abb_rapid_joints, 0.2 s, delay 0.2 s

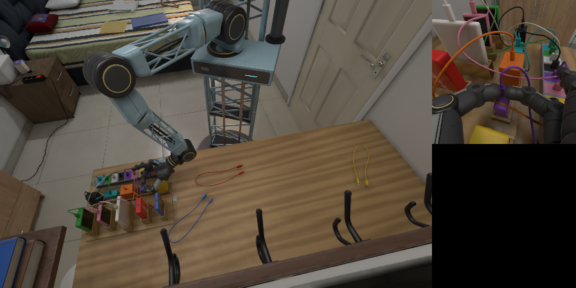R joints 27 82 13 119 23 -87 91, 618 -255 95, 63 -63 -44, -73 -67 -8, 4, tips 0 -17 160, 30 95 176, 0 10 160, -30 93 176. Torso joints 727. Camera 904 253 1016, -54 -21 -81, -31 95 -4
MoveAbsJ [27.2,82.0,12.7,118.6,23.0,-87.2,91.1], vmax, fine, tool0;
g_MoveTo 4.0;
Set_thumb [0.0,-17.5,160.0];
Set_index [30.3,94.5,176.4];
Set_middle [0.0,9.9,160.2];
Set_ring [-30.3,93.2,176.5];
Set_torso [726.5];

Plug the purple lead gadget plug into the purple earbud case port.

MoveAbsJ [27.1,82.8,12.6,117.9,23.0,-87.1,91.1], vmax, fine, tool0;
g_MoveTo 0.0;
Set_thumb [0.0,5.6,142.7];
Set_index [30.3,94.3,176.5];
Set_middle [0.0,-21.8,135.4];
Set_ring [-30.3,93.3,176.7];
